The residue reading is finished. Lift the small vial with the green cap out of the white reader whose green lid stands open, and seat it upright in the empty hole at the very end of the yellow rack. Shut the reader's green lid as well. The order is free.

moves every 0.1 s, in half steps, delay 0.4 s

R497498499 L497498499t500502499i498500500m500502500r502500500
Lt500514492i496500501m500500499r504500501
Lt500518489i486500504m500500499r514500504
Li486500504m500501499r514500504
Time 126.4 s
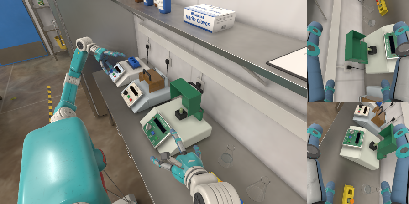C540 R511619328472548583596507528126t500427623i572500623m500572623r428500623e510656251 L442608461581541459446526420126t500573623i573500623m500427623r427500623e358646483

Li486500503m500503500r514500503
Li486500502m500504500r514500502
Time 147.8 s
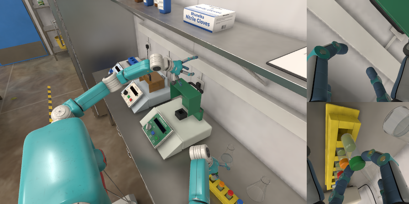C540 R564708354547588504588453505126t500405609i517500624m500562623r484500624e517660283 L542624461585544528459590486126t500594611i530500624m500417618r471500623e432633457

R496502499499500498500
R496508499
R496514499499500498500
R497518499
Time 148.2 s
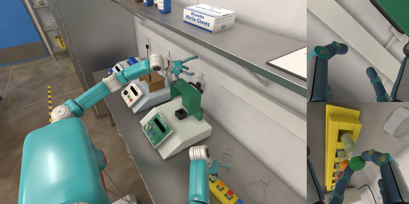C540 R564708354547588504588453505126t500405609i517500624m500562623r484500624e517661283 L542624461585544528459590486126t500594611i530500624m500417618r471500623e432633457

R497522499
R497522499
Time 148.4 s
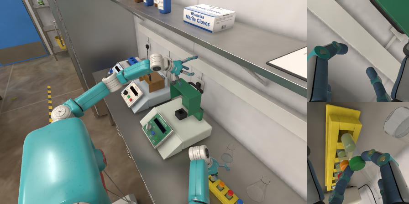C540 R564709354547588504588453505126t500405609i517500624m500562623r484500624e517661283 L542624461585544528459590486126t500594611i530500624m500417618r471500623e432633457

R500518500
R500514500
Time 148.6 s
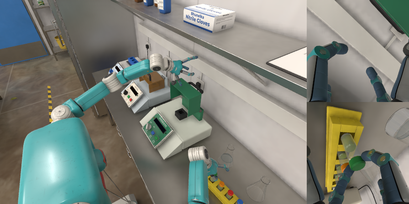C540 R564711354548588504588452505126t500405609i517500624m500562623r484500624e517662283 L542624461585544528459590486126t500594611i530500624m500417618r471500623e432633457

R497508499
R497500499
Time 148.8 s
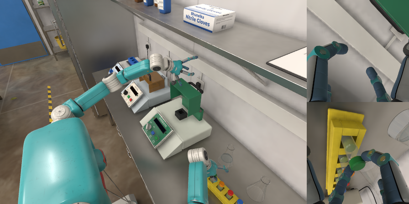C540 R564714354548588504588452505126t500405609i517500624m500562623r484500624e516663283 L542624461585544528459590486126t500594611i530500624m500417618r471500623e432633457

hold
hold
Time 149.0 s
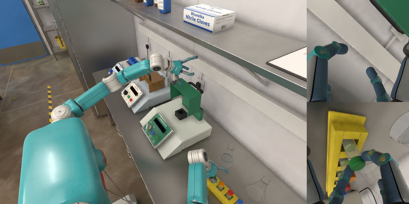C540 R564716354548588504588452505126t500405609i517500624m500562623r484500624e516664283 L542624461585544528459590486126t500594611i530500624m500417618r471500623e432633457

Ri506500499r494500499
hold
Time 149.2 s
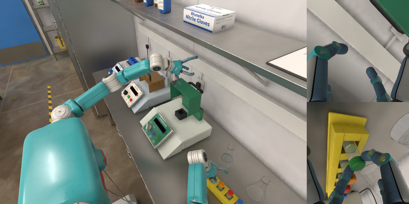C540 R564717354548588504588452505126t500405609i517500624m500562623r484500624e516665284 L542624461585544528459590486126t500594611i530500624m500417618r471500623e432633457

hold
Ri508500500r492500500
hold
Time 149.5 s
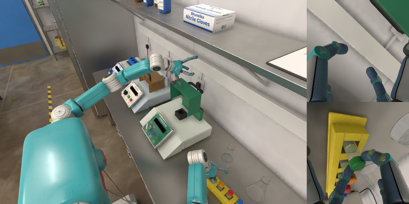C540 R564717354548588504588452505126t500405609i517500624m500562623r484500624e516665284 L542624461585544528459590486126t500594611i530500624m500417618r471500623e432633457

Ri504500500
Rr498500500
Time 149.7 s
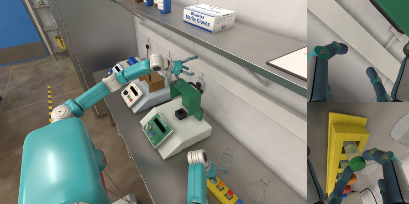C540 R564717354548588504588452505126t500405609i519500623m500562623r481500623e516665284 L542624461585544528459590486126t500594611i530500624m500417618r471500623e432633457

hold
hold
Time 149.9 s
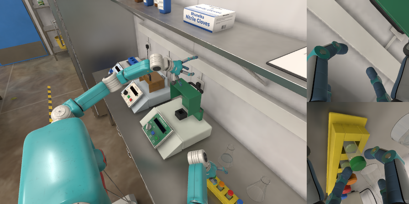C540 R564717354548588504588452505126t500405609i524500623m500562623r477500623e516665284 L542624461585544528459590486126t500594611i530500624m500417618r471500623e432633457

R499486498 L499508498
R499474498 L497522499501500502500
R497456499 L489534493498500507500
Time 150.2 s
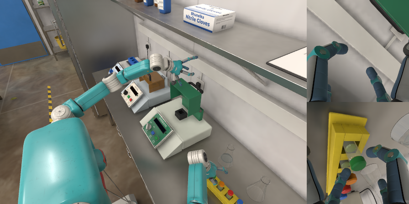C540 R564717354548588504588452505126t500405609i526500623m500562623r474500623e516665284 L542624461585544528459590486126t500594611i530500624m500417618r471500623e432633457

R493440498 L478540487496500512500
R480430499 L472548480493500517500t500501499
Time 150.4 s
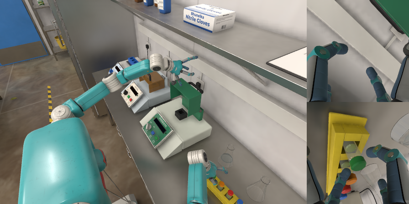C540 R564717354548588504588452505126t500405609i526500623m500562623r474500623e516665284 L542624461585544528459590486126t500594611i530500624m500417618r471500623e432633457

R467430497 L470556481493500522500t500504497
R450434497e501476485 L472560482493500522500t500506494
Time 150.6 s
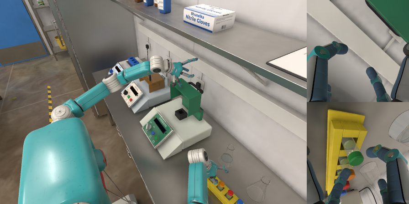C540 R564714354548588504588452505126t500405609i526500623m500562623r474500623e516664283 L542628461585545528457589486126t500594611i530500624m500417618r471500623e432635457

R437440495e500480489 L475562483493500522500t500507493
R434446494 L478562485492500520500t500504495e503528503
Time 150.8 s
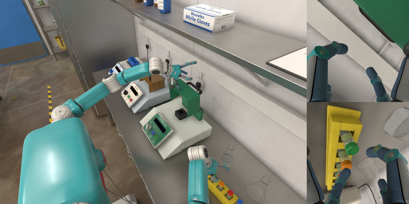C540 R563707354548588504588452505126t500405609i526500623m500562623r474500623e517660283 L539632459582550527453587484126t500593611i530500624m500417618r471500623e431636459

R443452495 L481560488494500519500t500499500
R458466496 L483562489494500519500t500494505
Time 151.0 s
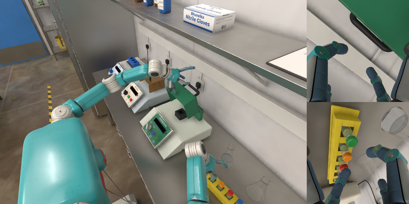C540 R559699354548588504588452505126t500405609i526500623m500562623r474500623e517657282 L536639457578557526446582482126t500595610i530500624m500417618r471500623e430637460

R476478498 L481560490495500517500t500486510
R489490498 L476556485496500512500t500481512
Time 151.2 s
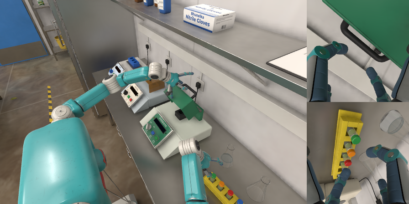C540 R553695353548588504588452505126t500405609i526500623m500562623r474500623e517655280 L534644456574563525440578480126t500598607i530500624m500417618r471500623e430639461

R496494499 L471550485497500510500t500486510
L469550485496500508500t500491507
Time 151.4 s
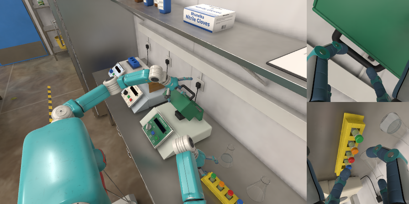C540 R546689353548588504588452505126t500405609i526500623m500562623r474500623e517652280 L532653454568570523434571478126t500598605i530500624m500417618r471500623e430642461

L471550485496500508500t500500501i501500500
L476546487498500507500t500507496i502500499
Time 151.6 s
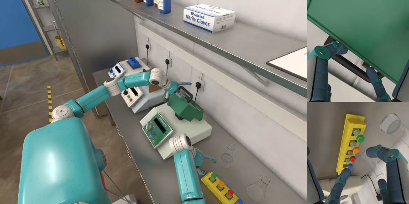C540 R544687353548588504588452505126t500405609i526500623m500562623r474500623e517651280 L530658453564574522430568477126t500595609i530500624m500417618r471500623e430644461

L481540490498502507500t500511493
L487532494
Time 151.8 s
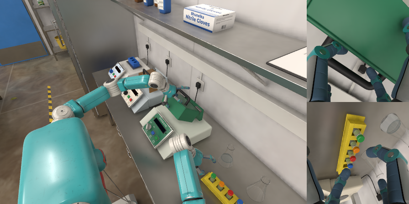C540 R544687353548588504588452505126t500405609i526500623m500562623r474500623e517651279 L526665451561577520427564476126t500582618i529500623m500417618r471500623e429647463

L492524494499500504500t500506496
L494520496t500504497i502500502
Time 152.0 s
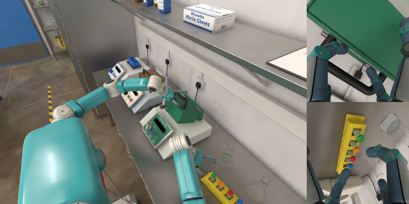C540 R544687353548588504588452505126t500405609i526500623m500562623r474500623e517651280 L524671450559579519426562475126t500581619i529500623m500417618r471500623e427650464

L497518497499500503500i500500502
L497516499i498500502
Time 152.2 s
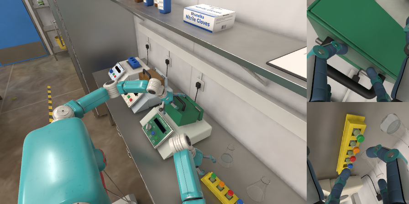C540 R544687353548588504588452505126t500405609i526500623m500562623r474500623e517651280 L522676449557580518424560475126t500589614i530500622m500417618r471500623e426652465

L497514499501500502500
L497510499501500502500i496500500
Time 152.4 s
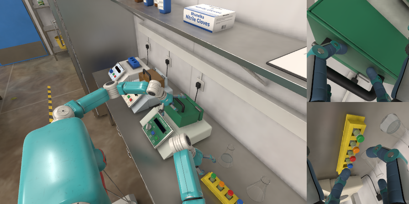C540 R544687353548588504588452505126t500405609i526500623m500562623r474500623e517651280 L521678448556581519423559475126t500592612i531500622m500417618r471500623e426653466

L497506499i496500499
L496506501i497500498
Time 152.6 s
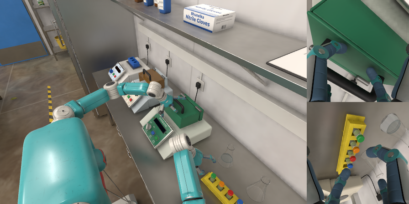C540 R544687353548588504588452505126t500405609i526500623m500562623r474500623e517651280 L521680448555581518423558474126t500593611i531500623m500417618r471500623e426654466

Li499500498
Li502500498r499500500
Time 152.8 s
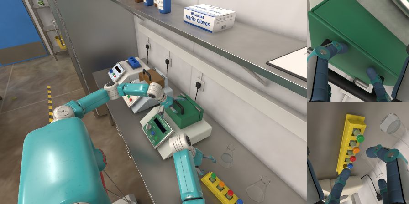C540 R544687353548588504588452505126t500405609i526500623m500562623r474500623e517651280 L521682448555582518422558474126t500594610i530500624m500417618r471500623e426655465

Lr497500501
L497502499i503500501r495500501
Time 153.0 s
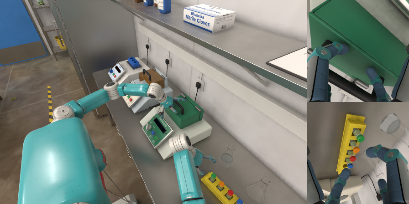C540 R544687353548588504588452505126t500405609i526500623m500562623r474500623e517651280 L521683448555582518423558474126t500594610i528500624m500417618r471500623e426655465

L492496496r494500502
L487486494r493500502
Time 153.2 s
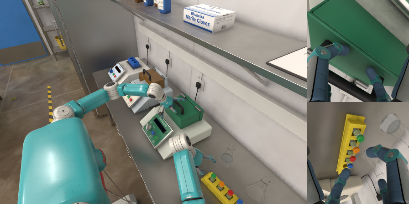C540 R544687353548588504588452505126t500405609i526500623m500562623r474500623e517651280 L521683448555582518423558475126t500594610i527500622m500417618r472500623e426655466

L477468489r493500502
L464452481i499500500r499500500e491484510
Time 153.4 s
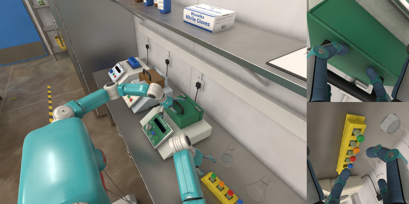C540 R544687353548588504588452505126t500405609i526500623m500562623r474500623e517651280 L521683448555582519422558475126t500594610i529500622m500417618r472500622e426655466

L449446471r503500499e482486515
L437450467r505500499
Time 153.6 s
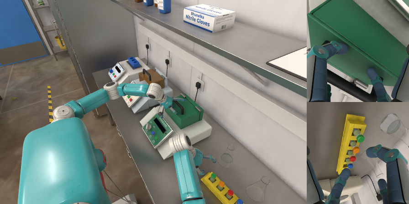C540 R544687353548588504588452505126t500405609i526500623m500562623r474500623e517651280 L521683448555582518422558475126t500594610i530500623m500417618r470500623e426655466

L432452463t500499500
L432452463
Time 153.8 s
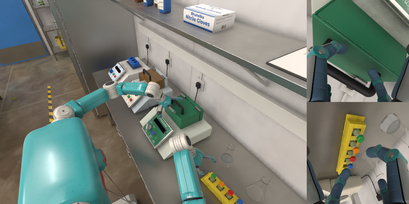C540 R544687353548588504588452505126t500405609i526500623m500562623r474500623e517651280 L518680447554582518422557474126t500594610i530500623m500417618r466500624e425654467

L437458467
L448466472t500500501
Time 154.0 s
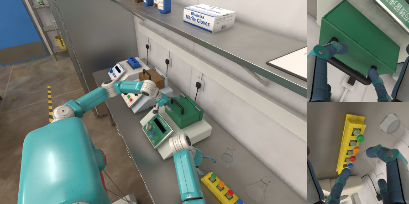C540 R544687353548588504588452505126t500405609i526500623m500562623r474500623e517651280 L512673443555582518422558474126t500594610i530500623m500417618r467500624e423652468

L463476479
L478484487t500500501
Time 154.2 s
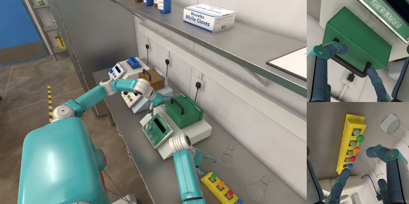C540 R544687353548588504588452505126t500405609i526500623m500562623r474500623e517651280 L506670440555582518422558474126t500594610i530500623m500417618r469500624e420650470

L489490493t500500499
Lt500500499
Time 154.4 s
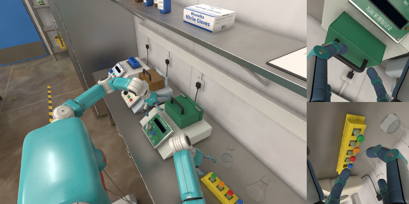C540 R544687353548588504588452505126t500405609i526500623m500562623r474500623e517651280 L498665436555582518423558474126t500593611i530500623m500417618r469500624e418648472

hold
Lt500499500
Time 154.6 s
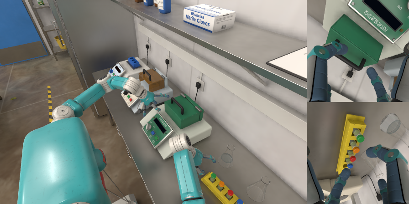C540 R544687353548588504588452505126t500405609i526500623m500562623r474500623e517651280 L494663434555582518422558474126t500593611i530500623m500417618r469500624e417646472

hold
Lt500500501
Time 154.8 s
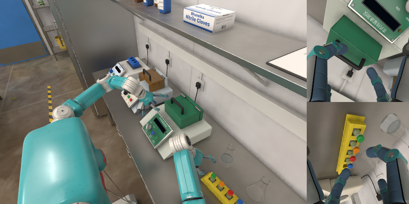C540 R544687353548588504588452505126t500405609i526500623m500562623r474500623e517651280 L494662433555582518422558474126t500593611i530500623m500417618r469500624e417645472

Lt500500501
Lt500501500
hold
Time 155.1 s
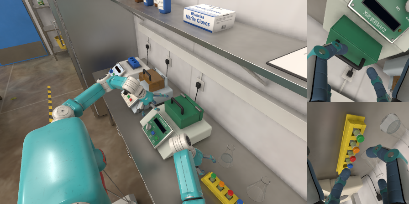C540 R544687353548588504588452505126t500405609i526500623m500562623r474500623e517651280 L494662433554582518422557474126t500592611i530500623m500417618r469500624e417645472

hold
hold
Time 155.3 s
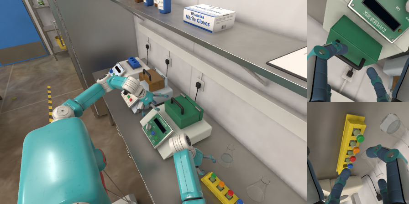C540 R544687353548588504588452505126t500405609i526500623m500562623r474500623e517651280 L494662433554582518422557474126t500592611i530500623m500417618r469500624e417645472

hold
hold
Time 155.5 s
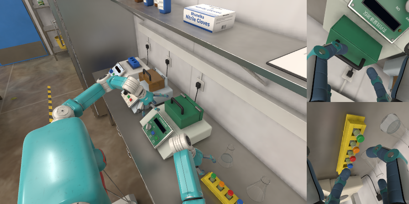C540 R544687353548588504588452505126t500405609i526500623m500562623r474500623e517651280 L494662433554582518422557474126t500593611i530500623m500417618r469500624e417645472

hold
hold
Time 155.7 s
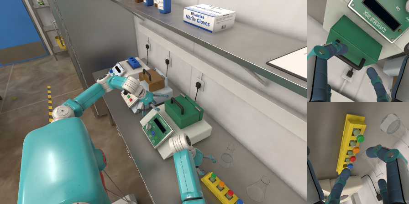C540 R544687353548588504588452505126t500405609i526500623m500562623r474500623e517651280 L494662433554582518422557474126t500593611i530500623m500417618r469500624e417645472

hold
hold
